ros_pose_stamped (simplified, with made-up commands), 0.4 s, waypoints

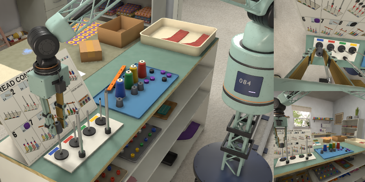R 919 -529 165, 0 0 -100, -100 4 0, 35. Base. Camera 1592 202 931, -73 -42 -54, -50 87 1
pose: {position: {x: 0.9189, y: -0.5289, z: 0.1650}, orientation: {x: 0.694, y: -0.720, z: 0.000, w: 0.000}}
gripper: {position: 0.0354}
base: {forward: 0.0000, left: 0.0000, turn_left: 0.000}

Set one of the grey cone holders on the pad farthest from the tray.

pose: {position: {x: 0.9185, y: -0.5284, z: 0.1122}, orientation: {x: 0.694, y: -0.720, z: 0.000, w: 0.000}}
gripper: {position: 0.0313}
base: {forward: 0.0002, left: 0.0000, turn_left: 0.000}
